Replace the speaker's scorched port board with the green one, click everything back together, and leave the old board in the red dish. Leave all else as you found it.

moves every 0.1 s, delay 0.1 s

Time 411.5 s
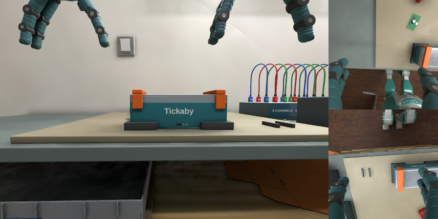C504 R540473307500600500400500498126t500425646i512574647m488574647e608430279 L451470322500600499600500501126t500575645i512426647m488426647e394429276 E499504

hold
R500497500e500504504 L500497500e499503503
R500490499e500508511 L500489499501500500500e498506508
R500482499501500500500e499506514 L499481499e498503511
R500475500e498499512 L499474500e501497510
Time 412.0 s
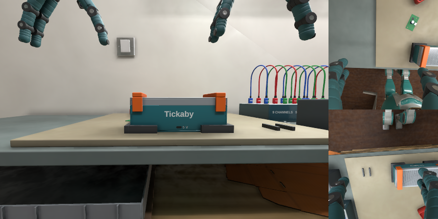C504 R540472306500600501400500498126t500425646i512574647m488574647e608435282 L451469321500600500600500501126t500575645i512426647m488426647e393434278 E499504

R500470500e495496511 L500470500501500500500e504494509
R500474499e495494508 L500474499e504492507
R500479500e496492505 L500478500e503489504
R500481500e497490503 L500480500e503488502
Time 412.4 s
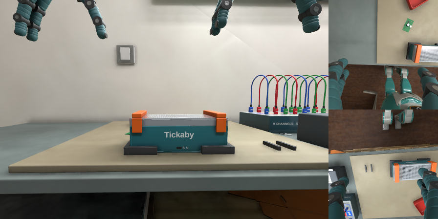C504 R540470305499600501400499497126t500425646i512574647m488574647e606442284 L451468320500600501600500501126t500575645i512426647m488426647e395440280 E499504

R500483500e497491502 L500483500e503489502
R500485500e496494503 L500485501e503492503
R500490501e497496502 L500490502e503492502
R500498503499500500500e497504504 L500499503499499500500e502499503
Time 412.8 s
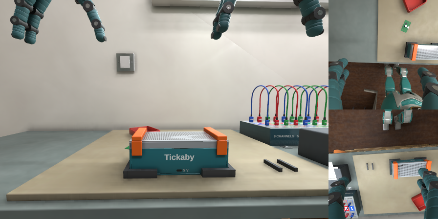C504 R540474304499600501400499498126t500425646i512574647m488574647e605449284 L451471318500600501600500501126t500575645i512426647m488426647e396446279 E499504

R500504502e498507504
Re498505503
hold
hold
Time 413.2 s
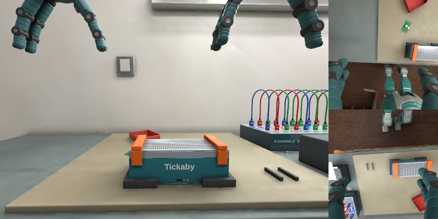C504 R540476304499600500400499498126t500425646i512574647m488574647e604453285 L451474319500600499600500502126t500575645i512426647m488426647e396448279 E499504

B501499500
B509496501
B522489502
L501501503 B533483503
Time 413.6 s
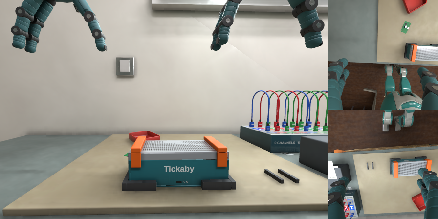C504 R540476304500600501400500497126t500425646i512574647m488574647e605453286 L451474319500600500600500502126t500575645i512426647m488426647e397449281 E499504

B537480503
B532483502
B519490501
hold
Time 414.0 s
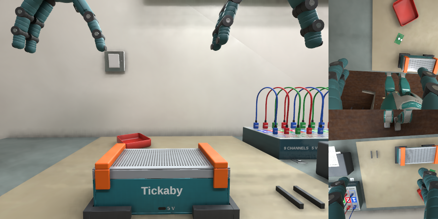C505 R540477304499600500400499498126t500425646i512574647m488574647e603452284 L451474319500600499600500502126t500575645i512426647m488426647e395448278 E499504

hold
hold
hold
hold
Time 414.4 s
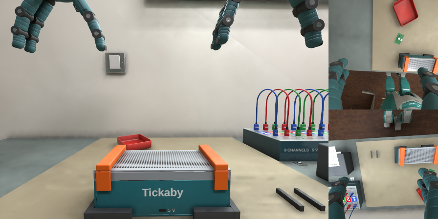C504 R540476304499600500400499497126t500425646i512574647m488574647e604453285 L451474319500600500600500502126t500575645i512426647m488426647e396448279 E499504

hold
hold
hold
hold
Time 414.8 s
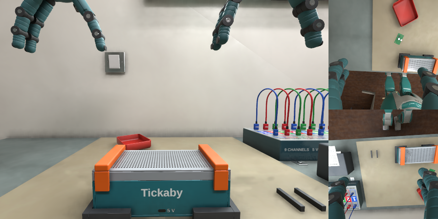C504 R540476304499600500400499497126t500425646i512574647m488574647e604453285 L451474319500600499600500502126t500575645i512426647m488426647e396448279 E499504

hold
E500510
E501535
E501567
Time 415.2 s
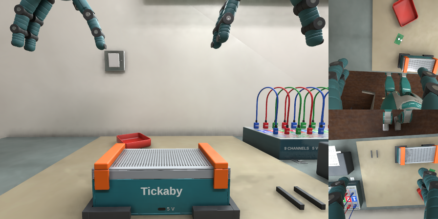C507 R540475304499600500400499498126t500425646i512574647m488574647e604452284 L451473318500600499600500502126t500575645i512426647m488426647e396447279 E499506

E502592
E502599
E502584
E501554
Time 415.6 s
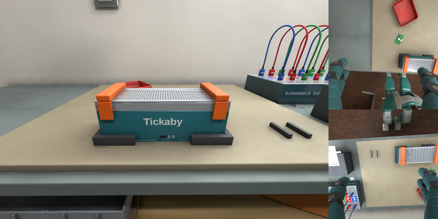C529 R541466303499600500400499498126t500425646i512574647m488574647e605442283 L452464319500600499600500501126t500575645i512426647m488426647e396438280 E500528

hold
hold
hold
hold
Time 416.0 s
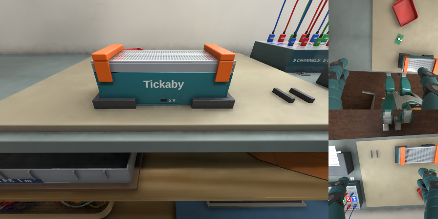C534 R541464304499600500400499499126t500425646i512574647m488574647e605440284 L452462319500600499600500501126t500575645i512426647m488426647e396436280 E500533

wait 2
Rt500505500i500495500m500495500 L504505498497494497500t500495500i500505500m500505500e498499499
Rt500512500i500488500m500488500 L508511495494488494500t500488500i500512500m500512500e494497495
Rt500511500i500489500m500489500e500499500 L510516493492483492500t500488500i500512500m500512500e492495492
Rt500510499i500490499m500490499 L512519492491480490500t500490500i500511500m500511500e490500492
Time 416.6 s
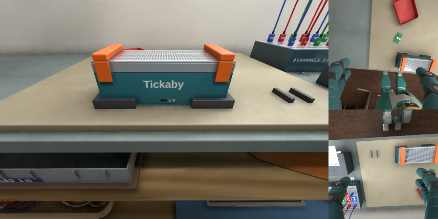C534 R541464304499600500400499499114t500434646i512565647m488565647e605440283 L454465318506600494599495513115t500567646i512435647m488435647e395435278 E500533

Rt500507499i500490499m500490499 L513520491490479489500t500493500i500509500m500509500e489509495
Rt500506500i500489500m500489500 L513517491490479489500t500495500i500504500m500504500e488510494
Rt500506500i500488500m500488500 L513519491489479490500t500495500i500504500m500504500e488511494
Rt500506500i500487500m500487500 L512520491490479490500t500493501i500509500m500509500e486514492
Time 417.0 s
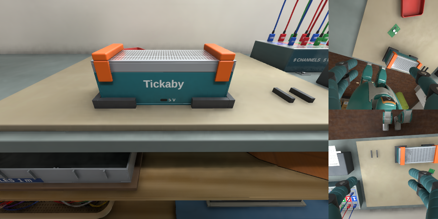C534 R541464304499600500400499499093t500443646i512552647m488552647e605440283 L460473314524596485588485544097t500558646i512444647m488444647e390439276 E500533

Rt500507500i500488500m500488500 L512520491490479489500t500502500i500502500m500502500e485518492
Rt500508500i500488500m500488500 L512519491490479489500t500496500i500505500m500505500e485515490
Rt500509500i500488500m500488500 L513519490490479489500t500501499i500497500m500497500
Rt500509500i500488500m500488500 L513519490490479490500
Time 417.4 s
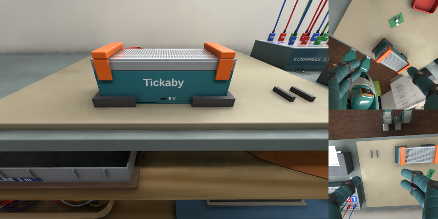C534 R541464304499600500400499499069t500451646i512538647m488538647e605440283 L466481310544588482567482572088t500554646i512449647m488449647e383445272 E500533

Rt500509500i500488500m500488500 L513520490490479490500
Rt500510500i500495500m500495500 L513520490490480489500
Rt500512500i500495500m500495500 L513520490490480489500
Rt500512500 L513520490490479490500
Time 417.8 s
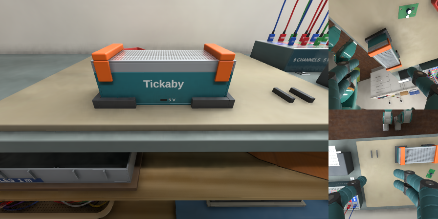C534 R541464304499600500400499499047t500463646i512527647m488527647e605440283 L472490306562577486539486591092t500555646i512446647m488446647e377450265 E500533

Rt500504499i500496499m500496499 L513519490490479490500
Rt500518495i500485496m500485496 L513518490490480490500
Rt500503500i500499500m500499500 L511516491492483491500
Rt500515496i500491497m500491497 L508512493494487493500
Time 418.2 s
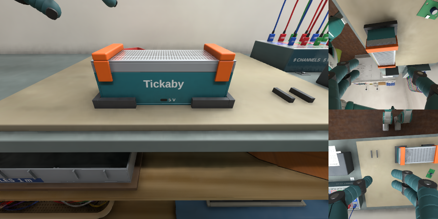C534 R541464304499600500400499499023t500477643i512518645m488518645e605440283 L478497302575566496508496600092t500555646i512446647m488446647e373452259 E500533

Rt500496502i500507502m500507502 L505506497497493496500
hold
hold
L500500500500500500500
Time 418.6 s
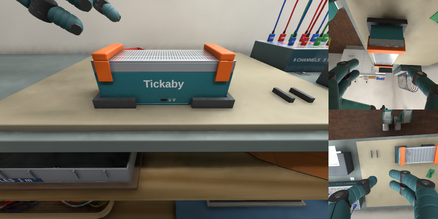C534 R541464304499600500400499499028t500477645i512522646m488522646e605440283 L480500301578563501499500600092t500555646i512446647m488446647e372453258 E500533

hold
hold
R499501501
R498502503501502501500
R496504506502505502500
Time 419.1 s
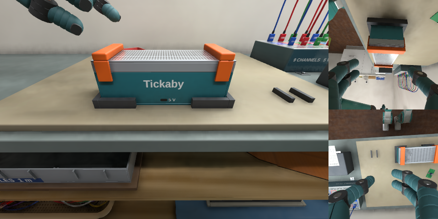C534 R540464304499600501400499500031t500475645i512523647m488523647e605440283 L480500301578563501499500600092t500555646i512446647m488446647e372453258 E500533

R494505508504507503500
R491507511505509504500
R490508515506511505500
R488509519506512507500
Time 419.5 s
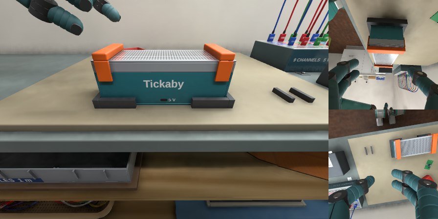C534 R537467309494599508401493512031t500475645i512524647m488523647e605442284 L480500301578563501499500600092t500555646i512446647m488446647e372453258 E500533

R486510522508514509500e502502499
R485511524509516510500e503504499
R484510526510517511500e503504499
R482511529510517513500e503504499
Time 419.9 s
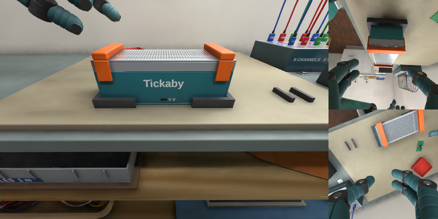C534 R530471320483596522408477532031t500475645i512524647m488524647e605443284 L480500301578563501499500600092t500555646i512446647m488446647e372453258 E500533

R482509531511517515500e503505499
R481508532512517516500e503508500
R481506532512516518500e504508499
R480504531512515520500e504508499
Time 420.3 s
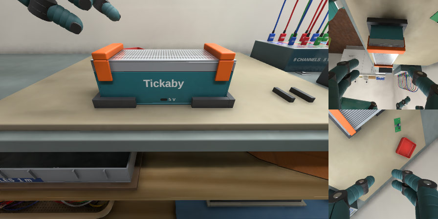C534 R521475334470585543427450547031t500475645i512524647m488524647e606446284 L480500301578563501499500600092t500555646i512446647m488446647e372453258 E500533

R479502529512513522500e505508498
R477501526511510523500e504509499
R476498521510507525500e505509498
R475498514509504526500e505510498
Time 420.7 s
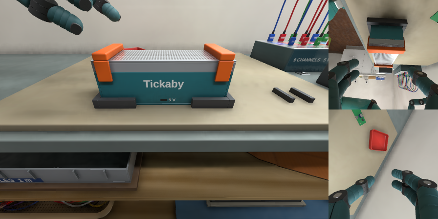C534 R511475345453564560456423547031t500475645i512524647m488524647e608450284 L480500301578563501499500600092t500555646i512446647m488446647e372453258 E500533

R474496507508500526500e505510498
R472496499506495526500e505510498
R470495489504491525500e504509498
R469490479505486523500e504508498
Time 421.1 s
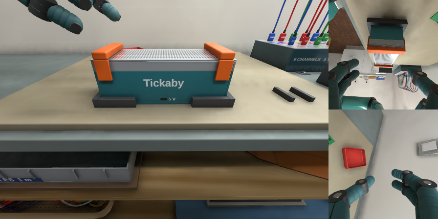C534 R499472345430537561486409539031t500475645i512524647m488524647e610453283 L480499301578563501499500600092t500555646i512446647m488446647e372453258 E500533

R470485473508483518500e502506499
R473482469511481513500e501503500
R475481464513480509500e501500500
R478488458512478506500e498500501
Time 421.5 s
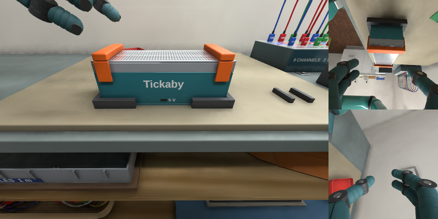C534 R486465331411513543497403524031t500475645i512524647m488524647e610455283 L480500301578563501499500600092t500555646i512446647m488446647e372453258 E500533

R479490452513475503500e498499501
R480493447517472499500e496498503
R481493442523469496500e491496506
R485496441527467494500e490494507
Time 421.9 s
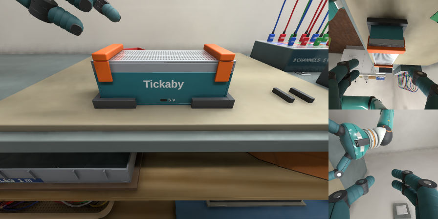C534 R478461308400507506493400497031t500475645i512524647m488524647e608454284 L480500301578563501499500600092t500555646i512446647m488446647e372453258 E500533

R492502445529467491500e489493507
R500512451529468489500e488493507
R507521460528471487500e487493507
R512527469527473485500e487493507
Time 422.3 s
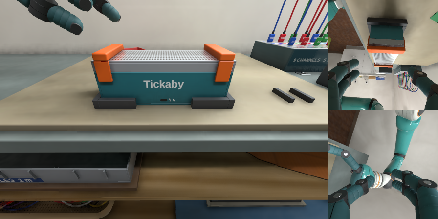C534 R478466286409528468490413452031t500475645i512524647m488524647e604451287 L480500301578563501499500600092t500555646i512446647m488446647e372453258 E500533

R516529479527475484500e489493506
R520529488526478483500e489492505
R522530497524481482500e489492505
R524527505522484482500e488494505
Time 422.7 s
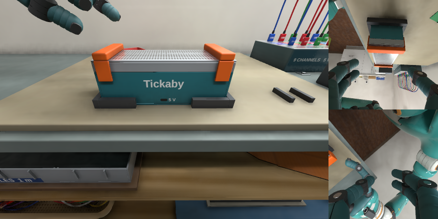C534 R486480280433562459493440420031t500475645i512524647m488524647e599448289 L480500301578563501499500600092t500555646i512446647m488446647e372453258 E500533

R524523511521486482500e490493504
R524519515520489482500e491492503
R523516518519491483500e491493503
R522511520517492484500e491493503
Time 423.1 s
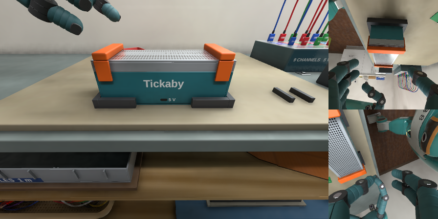C534 R497489286459587472497468405031t500475645i512524647m488524647e595445290 L480500301578563501499500600092t500555646i512446647m488446647e372453258 E500533

R521507520515494485500e491495503
R519504519514496487500e492495502
R516501518512497488500e494496502
R514501516510498490500e494497502
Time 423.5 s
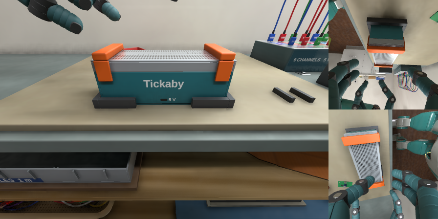C534 R506491295478597489500488401031t500475645i512524647m488524647e593443291 L480500301578563501499500600092t500555646i512446647m488446647e372453258 E500533

R511499513509498492500e495496501
R509499511507499493500e496497501
R506498508505499495500
R504499505503500497500
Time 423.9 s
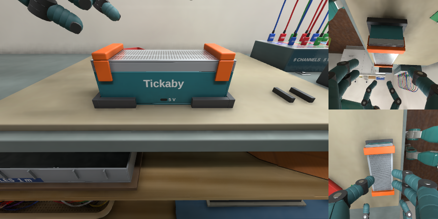C534 R510491301488599499501499400031t500475645i512524647m488524647e591442292 L480500301578563501499500600092t500555646i512446647m488446647e372453258 E500533

R502499502
hold
hold
R491506500 L500507500
R481513500 L501514501
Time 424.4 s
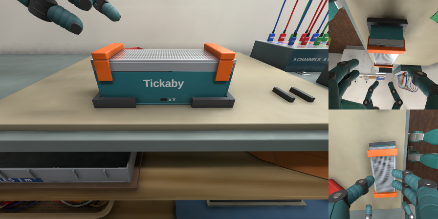C534 R511491301489599500501500400031t500475645i512524647m488524647e590442292 L480500301578563501499500600092t500555646i512446647m488446647e372453258 E500533

R472520499 L501517502
R468523499 L500516503
R472523499500499500500 L500516502
R481521499 L501516501
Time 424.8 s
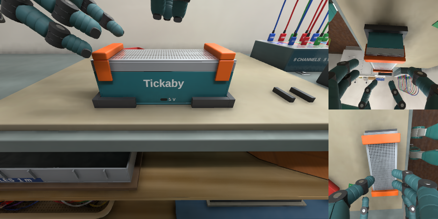C534 R499499301490599500501500400031t500475645i512524647m488524647e578446297 L480507301578563501499500600092t500555646i512446647m488446647e373457260 E500533

R490518500 L501514501e501502503
R497515500 L500510501
R500514500
R500512500 L500501500
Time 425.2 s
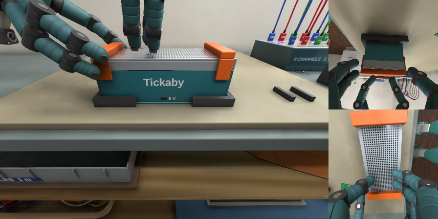C534 R495506301490599500502500400031t500475645i512524646m488524647e576450298 L480512302578563501499500600092t500555646i512446647m488446647e373457261 E500533

hold
R501510501
Ri500501502
Rt500503499i500500501m500497499
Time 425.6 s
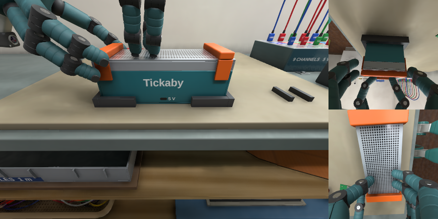C534 R495507301490599500502500400031t500475645i512523645m488524647e576450298 L480512302578563501499500600092t500555646i512446647m488446647e373458261 E500533

Rt500508498i500496500m500493498
Rt500513496i500492499m500490497
Rt500515495i500489498m500490497
Rt500509498i500491500m500495499 L500499502
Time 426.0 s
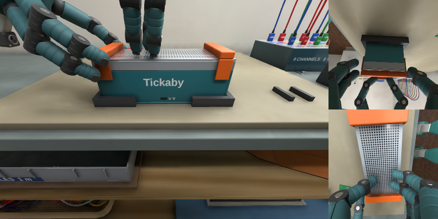C534 R495507300490599499502499400015t500486641i512522643m488515644e576450299 L480512302578563501499500600092t500555646i512446647m488446647e373457261 E500533

Rt500489504i500503504m500509503
Rm500511503
R501508503i500504505
Rt500490503i500504505
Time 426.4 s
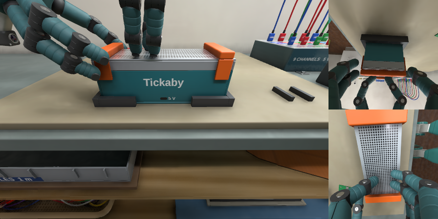C534 R495507300490599499502499400024t500481644i512522644m488522646e576450299 L480512302578563501499500600092t500555646i512446647m488446647e373457261 E500533

Rt500490503i500505505 Lt500490500i500507500m500507500
Rt500491502 L500501502t500486500i500511500m500511500
Rt500492502i500506504 Li500511500m500511500
Rt500492502i500507504 L499501501t500499500i500501500m500501500
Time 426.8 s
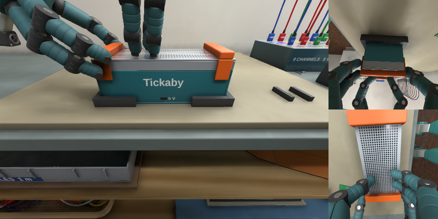C534 R495506301490599499502499400030t500476645i512522646m488523646e576450299 L480512302578563501499500600076t500547646i512453647m488453647e373458262 E500533

Lt500481498i500515499m500515499
Ri500508504 Lt500462491i500529496m500529496
Lt500453485i500536493m500536493
Ri500509504
Lt500450482i500541490m500541490
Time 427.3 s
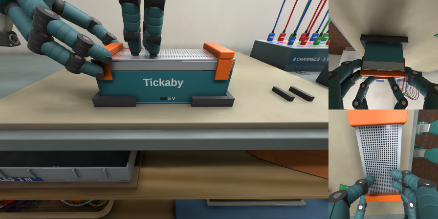C534 R495506301490599499502500400031t500475645i512522646m488524646e576450299 L480512302578563501499500600073t500545645i512454647m488455647e373458261 E500533

Ri500510504
hold
Ri500511504
hold
Lt500452483i500540490m500540490
Rt500495501i500511504
Rt500491501i500515504m500503500 L499499501
Ri500516504 L499497501
Ri500517504m500503500 L500494501
Rt500494501i500517504 L499492501
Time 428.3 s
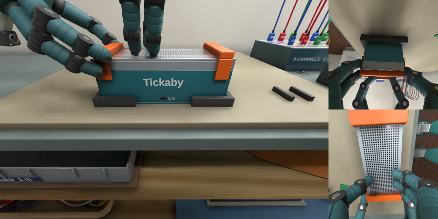C534 R495506301490599500502500400037t500470646i512524646m488526646e576450298 L480512302578563501499500600073t500545645i512455647m488455647e373457261 E500533

Ri500517504 L499491500
Rt500497500i500518504 L500492500t500453484i500539491m500539491
L500494501
Rt500498500i500519504 L500497501
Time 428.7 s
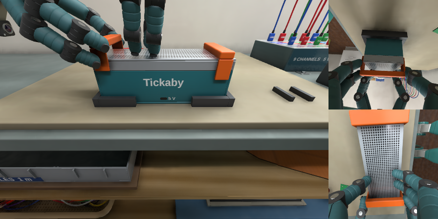C534 R495506301490599500502500400040t500468646i512525646m488527646e576450298 L480508302578563501499500600073t500544645i512454647m488455647e373456261 E500533

Rt500502500i500519504
Rt500504500i500519504
Rt500504500
Rt500503500i500520504
Rt500503499
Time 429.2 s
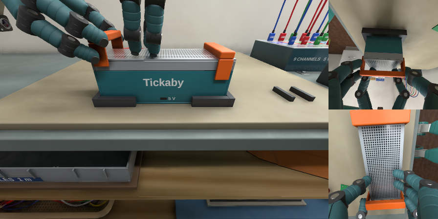C534 R495506301490599499502500400040t500470646i512526646m488527646e576450298 L480508302578563501499500600073t500544645i512454647m488455647e373456261 E500533

Rt500504499i500520504 L500501500
Rt500504499
Rt500504499i500520504
Rt500501500i500521504
Rt500499500
R501509498t500495500i500526503m500504500 L499498500
R501499498t500487500i500536500m500512500 L499489500
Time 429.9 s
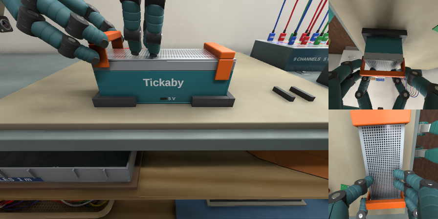C534 R495506301490599499502499400037t500472645i512526646m488527646e576450298 L480508302578563501499500600073t500544645i512454647m488455647e373456260 E500533

R502488497501500501500t500480500i500548496m500520500 L497480500500498501500
R507483498501500506500t500477500i500544492m500523500 L487484499500493501500
R514483500501501512500i500506498 L476495498500488500500
R520491500500501515500i500487502 L471509498500485499500
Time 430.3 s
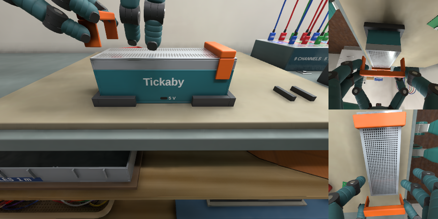C534 R497501301485599500502500400093t500450646i512573643m488548647e583449296 L476501302577563506492500600073t500544645i512454647m488455647e370450253 E500533

R522496500500500517500i500482503 L472518498500485500500
R522498501500499518500i500489502 L480525499499489500500
R522498501500500518500 L490529500
R522498501499500518500 L497530501500498500500
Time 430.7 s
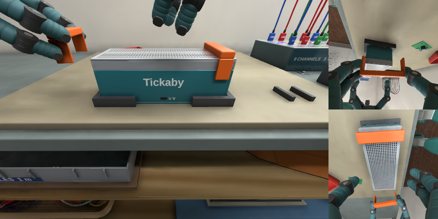C534 R505499301460592500502501400092t500445645i512556646m488553647e605455287 L466509302575563520474500596073t500544645i512454647m488455647e366450244 E500533

R522498500499500518500i500499500 L500529501
R522498500500500518500e539510464 L500523500500500500500
R521499500500500517500 L500517500
R521499500500500517500 L499509500
